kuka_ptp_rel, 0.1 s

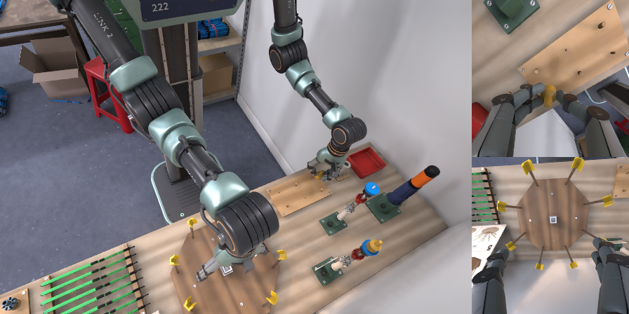R joints 41 -15 61 -11 -103 -83, 611 -110 1038, 0 0 -100, 0 100 0, 126, tips 0 -75 146, 12 74 147, -12 74 147. L joints 6 13 80 13 -87 51, 448 329 857, 0 0 -100, -61 -79 0, 15, tips 0 16 145, 12 -16 146, -12 -17 147. Torso joints 897. Base. Camera 709 -212 1633, -47 32 -82, 44 89 9

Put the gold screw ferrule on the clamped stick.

L: PTP_REL {A1 0.62, A2 0.12, A3 1.70, A4 0.10, A5 -2.22, A6 4.60}
L: GRIP(0.0)
L: SET_thumb({thumb_x 0.0, thumb_y -2.0, thumb_z -0.8})
L: SET_index({index_x 0.0, index_y 2.1, index_z -1.0})
L: SET_middle({middle_x 0.0, middle_y 2.1, middle_z -1.0})
